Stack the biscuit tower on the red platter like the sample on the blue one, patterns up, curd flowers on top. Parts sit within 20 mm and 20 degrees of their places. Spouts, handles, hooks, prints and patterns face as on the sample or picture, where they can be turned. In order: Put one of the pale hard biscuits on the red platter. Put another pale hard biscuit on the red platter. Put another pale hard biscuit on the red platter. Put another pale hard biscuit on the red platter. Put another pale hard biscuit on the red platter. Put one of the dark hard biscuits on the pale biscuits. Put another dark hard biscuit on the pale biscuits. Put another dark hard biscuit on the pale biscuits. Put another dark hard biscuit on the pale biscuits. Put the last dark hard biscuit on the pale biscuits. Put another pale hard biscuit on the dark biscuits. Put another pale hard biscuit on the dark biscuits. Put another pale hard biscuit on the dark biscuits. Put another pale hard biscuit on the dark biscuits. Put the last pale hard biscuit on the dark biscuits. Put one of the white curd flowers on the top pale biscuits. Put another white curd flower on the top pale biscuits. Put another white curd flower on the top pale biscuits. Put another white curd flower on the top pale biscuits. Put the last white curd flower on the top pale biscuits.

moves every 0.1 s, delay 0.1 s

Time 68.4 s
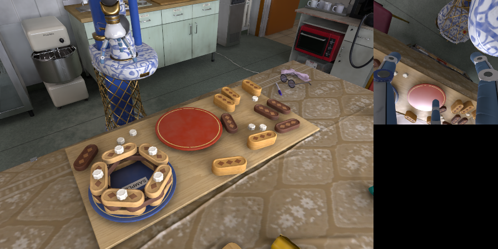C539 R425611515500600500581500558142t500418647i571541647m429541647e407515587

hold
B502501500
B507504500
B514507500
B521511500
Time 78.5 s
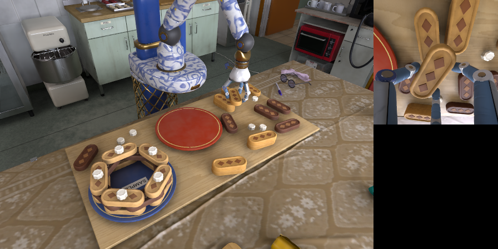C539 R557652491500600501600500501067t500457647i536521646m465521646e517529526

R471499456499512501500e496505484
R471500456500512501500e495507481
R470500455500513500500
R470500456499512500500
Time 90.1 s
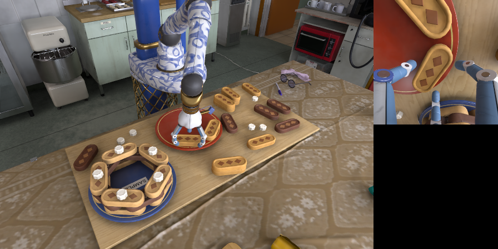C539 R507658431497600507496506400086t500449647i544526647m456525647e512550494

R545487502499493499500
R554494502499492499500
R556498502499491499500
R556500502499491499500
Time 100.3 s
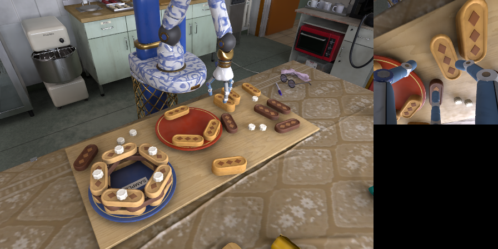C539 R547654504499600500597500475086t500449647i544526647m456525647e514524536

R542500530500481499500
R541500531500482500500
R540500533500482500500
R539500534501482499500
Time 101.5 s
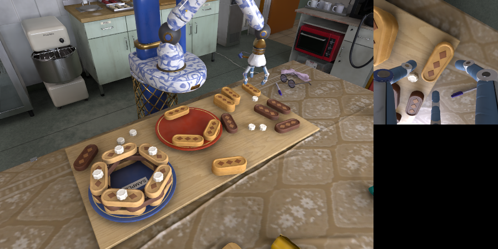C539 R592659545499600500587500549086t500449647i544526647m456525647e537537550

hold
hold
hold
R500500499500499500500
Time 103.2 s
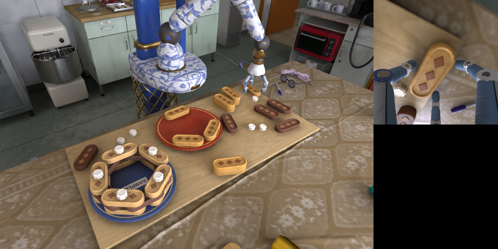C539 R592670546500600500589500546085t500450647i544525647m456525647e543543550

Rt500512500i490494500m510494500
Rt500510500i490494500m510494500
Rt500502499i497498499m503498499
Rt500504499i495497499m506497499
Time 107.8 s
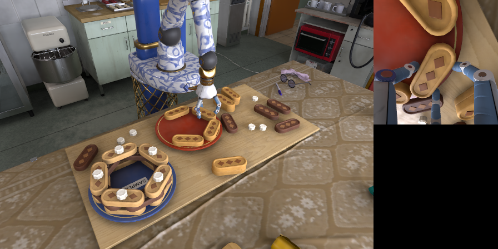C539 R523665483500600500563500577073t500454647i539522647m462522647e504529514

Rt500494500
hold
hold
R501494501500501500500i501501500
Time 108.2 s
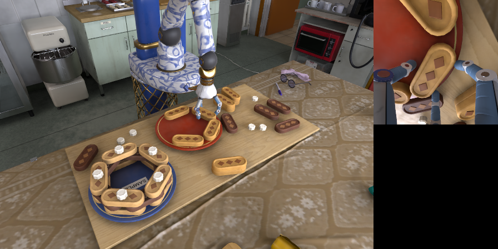C539 R523665483500600500563500577085t500449647i543525647m456525647e504529514

R503483504
R512476511500503500500
R524477522500506500500
R534483530500507500500
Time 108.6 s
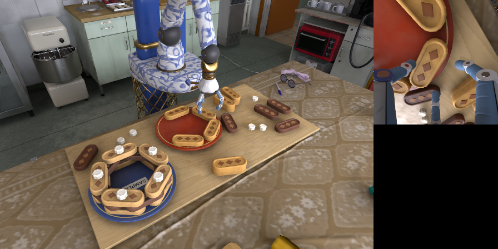C539 R528657488500600499567501574086t500449647i544525647m456525647e503525522

R537488533501508500500
R538493534501509500500
R538496534500509499500
R533501530500507499500
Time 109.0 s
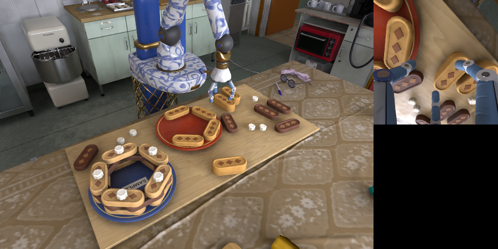C539 R544654502500600499576501565086t500449647i544525647m456525647e509523531

R524509521501505499500
R514511512501503500500
R506506505
hold
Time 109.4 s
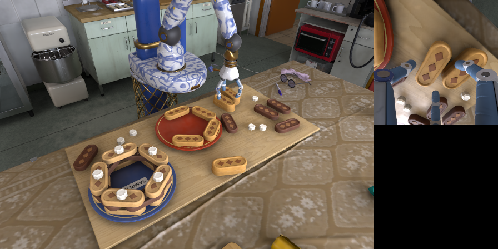C539 R551657509499600500579500561086t500449647i544525647m456525647e514525533

R499500500
hold
R499503499
R499509499
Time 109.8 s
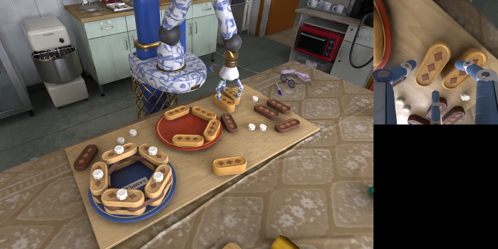C539 R550658509500600500579500561086t500449647i544525647m456525647e514525532

R499514499500501499500
R500516499
R500515499
R500511500
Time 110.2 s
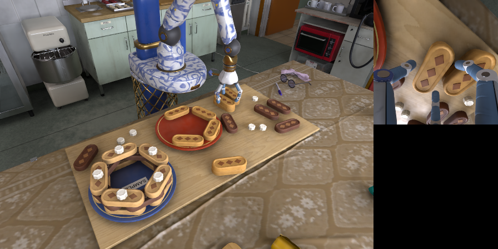C539 R550664508500600500580500560086t500449647i544525647m456525647e518529529

R499506500
hold
R500500500
hold
hold
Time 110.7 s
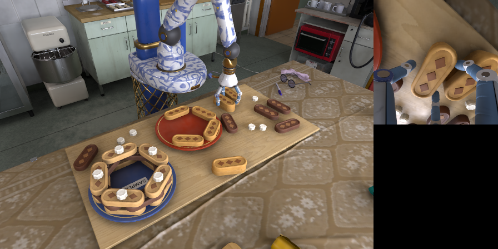C539 R550665508501600500580499561086t500449647i544525647m456525647e519529528

R500500500t500505500i495497500m505498500
Rt500511500i491494500m510495500
Rt500512500i490494500m510494500
Rt500502500i498499500m502499500
Rt500504499i494497499m506497499
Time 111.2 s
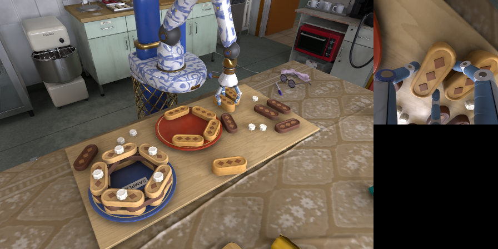C539 R550665508501600500580499561071t500457647i537522647m463522647e519529528

Rt500505498i493495498m507496498
R500493500t500507498i492494498m508495498
R499481499t500507499
R490473493500501500500i493495499m506495499
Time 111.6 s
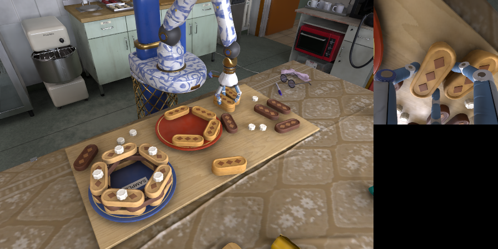C539 R550660508501600500580499560068t500457646i536521646m465521646e517527529

R476470483500504501500
R465476473500506501500e472487505
R458486468500507500500e477492499
R455494466500507500500
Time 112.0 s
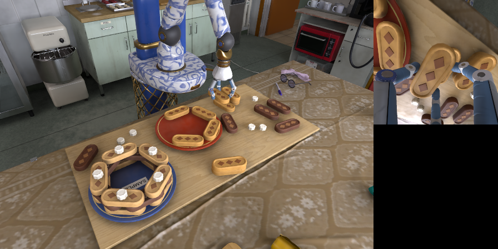C539 R537652498501600500584499555067t500457647i535521647m465521646e505522531

R454498465500508500500
R454500465500508501500
R454501465500508501500
R454500465499507501500i494494499m506495499
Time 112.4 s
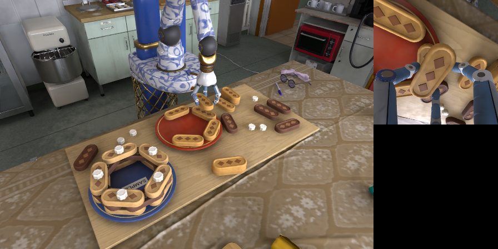C539 R518652483501600501589499545067t500457647i535521647m464521646e498522525

R454500465499507501500
R455500466500508501500
R455500465500508501500
R454502466499508500500
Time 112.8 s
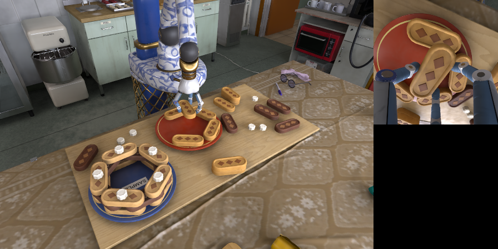C539 R499652468500600501594499535067t500457647i536520647m465521646e492525517

R455504466499507500500
R461509470500506501500
R472515478500505501500i495494499m505494499
R484515488
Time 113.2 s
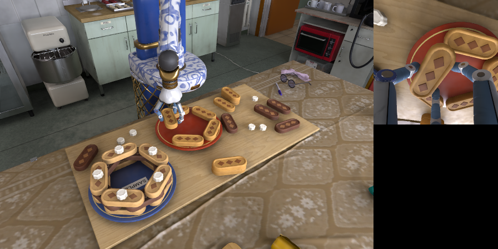C539 R483656456501600501597499526067t500457647i536520647m465520646e486530506

R494508496
hold
hold
hold
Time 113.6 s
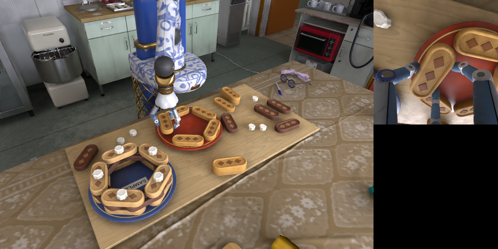C539 R482658454500600501597500525067t500457647i536520647m465520646e486532504

hold
R500508500499501500500
R499516500
R499516500
R500511500
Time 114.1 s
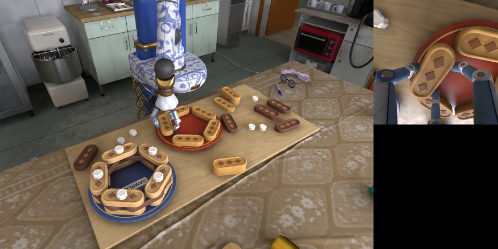C539 R482663454500600500597500524067t500457647i536520647m465520646e486534501

R500506501
Rm504495499
hold
hold
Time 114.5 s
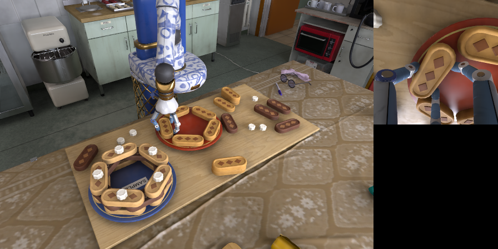C539 R482665455500600500597500524068t500457647i536520647m464520646e485535500

Rt500504499i498497499m502497499
Rt500501500i500500501m501500500
Rt500499500i501501500m499501500
Rt500498500i502501500m498501500
Rt500498500
Rt500497500i503501500m497501500
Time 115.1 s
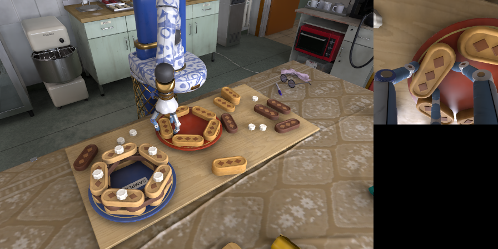C539 R482665455500600500597500524072t500454647i538521647m463521646e485535500

Rt500494500i507504500m493504500
Rt500495500
hold
hold
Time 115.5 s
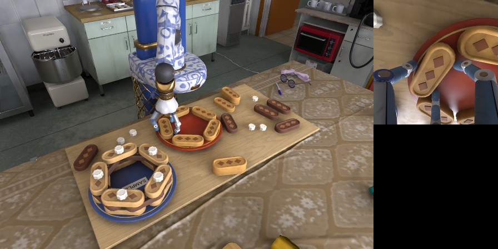C539 R482665455500600500597500524085t500449647i544524647m457525646e485535500

R500493500
R499480499
R493469497500501500500e502486518
R482463491500503500500
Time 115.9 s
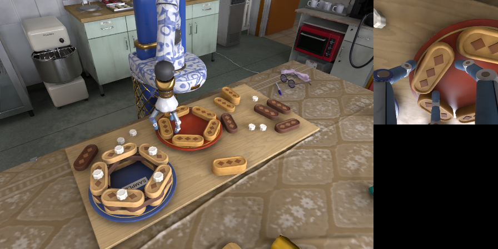C539 R480658454500600499597500524086t500449647i544525647m456525646e486531505

R470466484501505500500
R459477479501507500500
R454488476500508500500
R452494475500508500500
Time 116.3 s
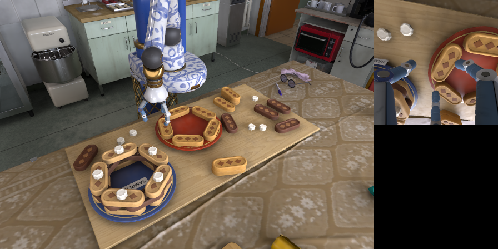C539 R468647447501600500599499516086t500449647i544525647m456525646e480531505

R451497475500508501500
R451498475500508501500
R452498475500508500500
R452498475499509500500
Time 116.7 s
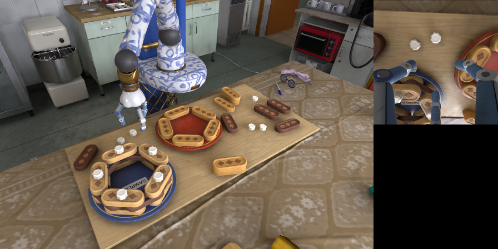C539 R445646435501600501600499503086t500449647i544525647m456525646e471538497

R451499475499509501500
R451499475499508501500
R452501475499508500500
R453504475499508500500
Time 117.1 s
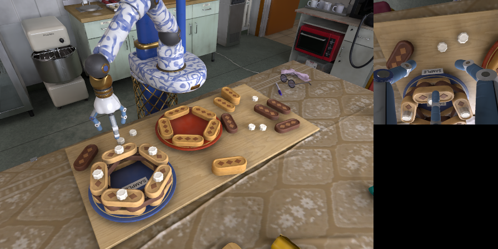C539 R425646424501600500600499491086t500449647i544525647m456525646e460550489

R456513477499507501500
R462525480499506501500
R474533486499505501500
R487535493
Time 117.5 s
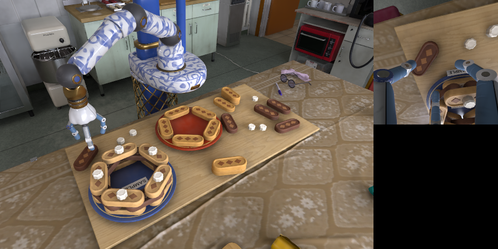C539 R409655416500600500598500482086t500449647i544525647m456525646e449569482

R497526497
R500513499
hold
R501500500500500500500
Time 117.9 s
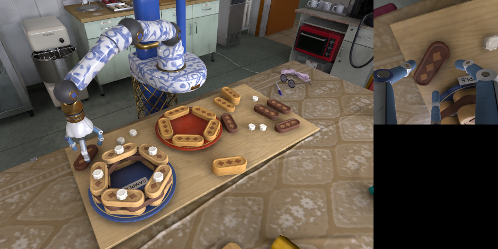C539 R408662415500600500598500481086t500449647i544525647m456525646e448573481

hold
hold
R498505499
R497512499500501500500
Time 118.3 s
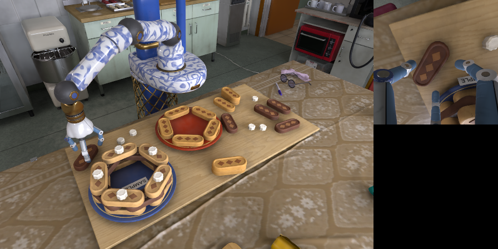C539 R408662415500600500598500481086t500449647i544525647m456525646e448574481

R498516499
R500516500
R500513500
R500509500
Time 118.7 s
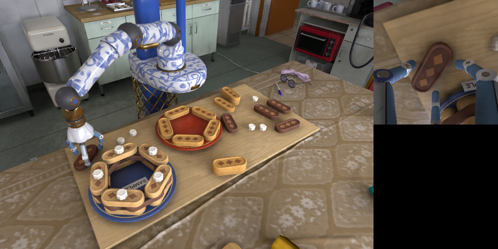C539 R407669415500600500598500480086t500449647i544525647m456525646e447578480

R500505500
hold
hold
hold
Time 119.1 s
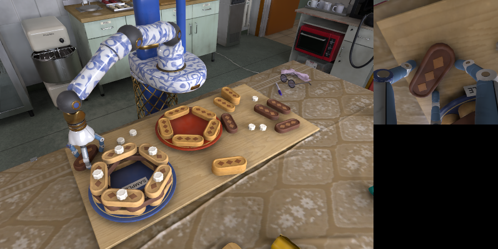C539 R407670415500600500598500480086t500449647i544525647m456525646e447579480

Rt500505500i495498500m505497501
Rt500511500i490495500m510494501
Rt500512500i490495500m511494500
Rt500502499i497499499m503499499
Rt500503499i496497499m504498499
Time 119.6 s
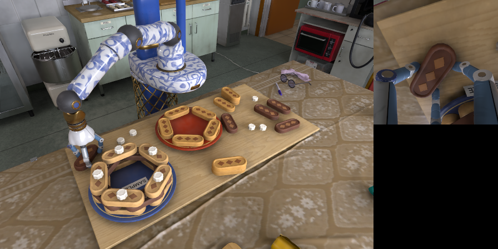C539 R407670415500600500598500480070t500456646i537522646m464522647e447579480

Ri495496498m505496498
R500492500t500507499i492495499m508495499e504496500
R500480500t500507499
R501466501t500508499
R503453502500501500500
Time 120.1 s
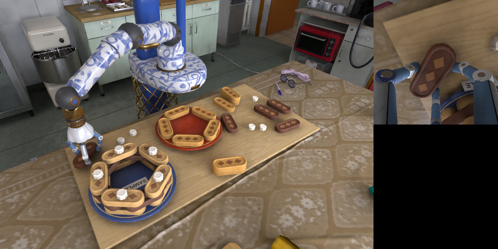C539 R408660415500600500598500480067t500457647i535521647m465521647e448574480

R511447502500503500500
R522449504500505500500i494495499
R535459506501507500500
R545471508501509500500
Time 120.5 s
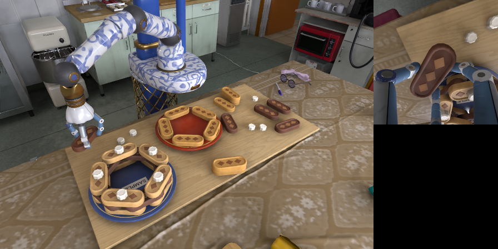C539 R416643416500600499596500474067t500457647i535521647m465521647e456559484

R552483509500510500500
R556492510500511500500
R557497510501512499500m506494499e537478510
R557500509501512499500
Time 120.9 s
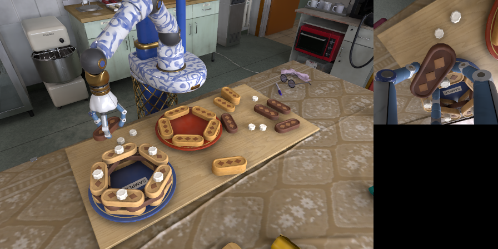C539 R439638420500600499591500459067t500457647i535521647m465521647e471546490

R557500509501512500500
R557499510500511500500
R556499510500511500500
R556499510500511499500
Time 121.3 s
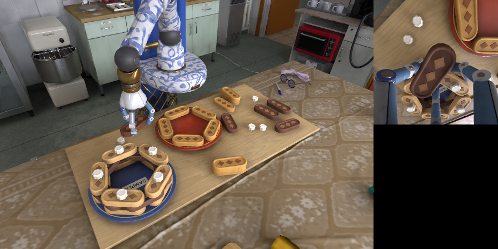C539 R462638425499600499583500444067t500457647i535521647m465521647e484539495

R557499509501512499500
R557499509501512500500
R556499510500511500500
R556499510500511499500
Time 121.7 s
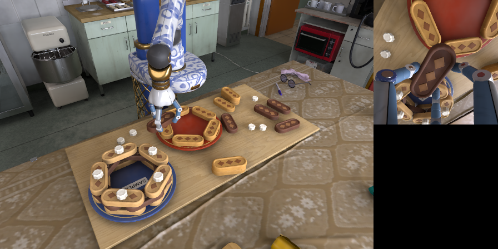C539 R489638430500600500571500429067t500457647i535521647m465521647e496536500

R556500510500511499500e528499511
R556503509500511500500
R554510509500511500500
R549520508500510500500
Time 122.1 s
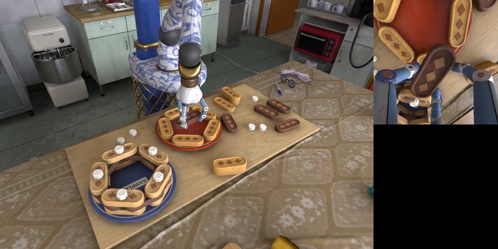C539 R510640434500600500560500420067t500457647i535521647m465521647e507537505

R536529506500508499500
R519533503500504499500i495494499
R505526501
R500513500
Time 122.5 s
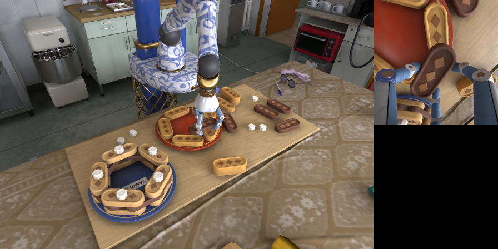C539 R520653435500600500554500416067t500457647i535521647m465520647e513543502

hold
hold
hold
R500502502
R501506503
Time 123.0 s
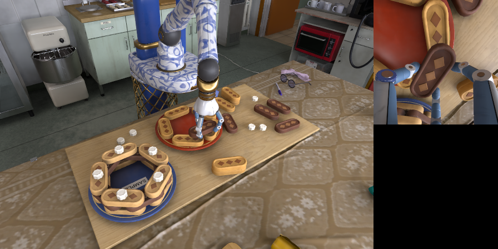C539 R520653436500600500554500416067t500457647i536520647m466520647e513543501

R501511502
R501514501
R500512500
R500508500
